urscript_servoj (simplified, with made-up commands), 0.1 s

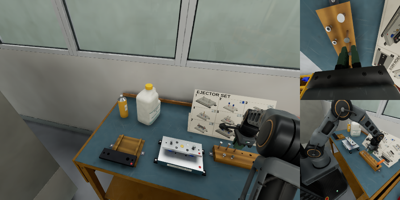R joints 23 32 94 0 54 72, 509 -194 96, 0 0 -100, 100 -9 0, 11. Torso joints 424. Base. Camera 26 181 687, 79 14 -59, 17 -99 0
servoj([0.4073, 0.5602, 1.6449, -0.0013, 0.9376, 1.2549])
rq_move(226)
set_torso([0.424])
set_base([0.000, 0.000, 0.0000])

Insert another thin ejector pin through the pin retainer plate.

servoj([0.4073, 0.5520, 1.6418, -0.0013, 0.9488, 1.2550])
rq_move(234)
set_base([0.000, 0.000, -0.0002])
